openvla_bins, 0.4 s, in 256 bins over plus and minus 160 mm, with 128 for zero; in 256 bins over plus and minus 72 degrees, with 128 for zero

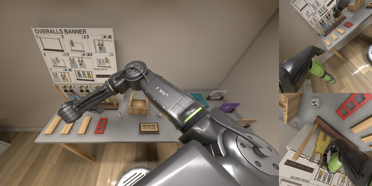R -265 -3 569, -1 -76 65, -11 65 76, 4, tips 18 33 106, 19 59 108, 6 45 63, -10 43 56, -22 41 51. L -569 269 186, 0 71 70, -11 70 -71, 96, tips 15 12 123, 21 -106 124, 4 -106 125, -13 -107 122, -28 -104 102. Base. Head -30 44. Camera 563, 0 -72 -69

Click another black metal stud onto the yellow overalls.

127 122 133 128 128 128 0 129 128 129 128 127 127 128 128 128 128 128 128 128 128 128 128 128 128 128 128 128 255 128 128 128 128 128 128 128 128 128 128 128 128 128 128 128 128 128 128 128 128
